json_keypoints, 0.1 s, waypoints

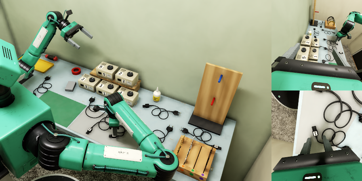R 425 -206 51, 1 0 -100, 77 64 0, 38. L 608 193 328, 21 -86 -46, -98 -22 -2, 110. Base. Camera -150 -793 1069, 58 46 -67, 64 -77 2
{"right": {"points": [424.3, -205.8, 171.0, 402.9, -224.5, 50.9, 447.2, -187.8, 51.1]}, "left": {"points": [583.0, 296.6, 383.3, 544.2, 178.6, 326.6, 671.0, 207.2, 329.6]}, "base": [0.0, 0.0, 0.000]}

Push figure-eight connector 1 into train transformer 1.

{"right": {"points": [422.2, -209.8, 165.3, 400.3, -229.1, 45.5, 443.1, -190.7, 45.2]}, "left": {"points": [583.0, 296.7, 383.1, 544.4, 178.8, 326.5, 671.2, 207.4, 329.5]}, "base": [-0.2, 0.0, -0.001]}
